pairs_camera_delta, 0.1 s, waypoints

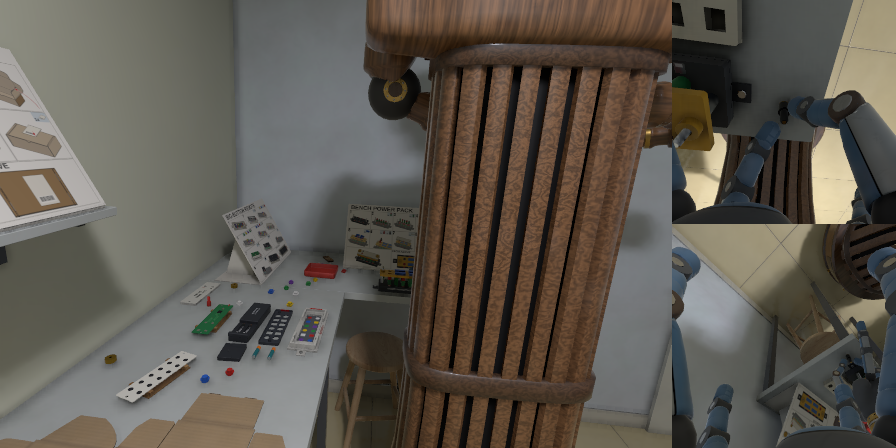R 740 12 1259, -4 97 22, -100 -6 8, 195, tips 0 -110 179, 109 0 179, 0 109 179, -109 0 179. L 408 232 1362, -4 97 22, 70 -13 70, 19, tips 0 19 179, 145 0 158, 0 -20 179, -146 0 158. Base. Camera 553, 4 -97 -23

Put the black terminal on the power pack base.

R: position x=+0 y=+0 z=+0 rotation rx=+0.0 ry=-0.1 rz=+0.1 ring ring_x=+0 ring_y=+0 ring_z=+0 | L: position x=+0 y=+0 z=+1 grip=-19 thumb thumb_x=+0 thumb_y=-9 thumb_z=+0 index index_x=+0 index_y=+0 index_z=+1 middle middle_x=+0 middle_y=+9 middle_z=+0 ring ring_x=+0 ring_y=+0 ring_z=+1 | base forward=+1 left=+0 turn_left=+0.0
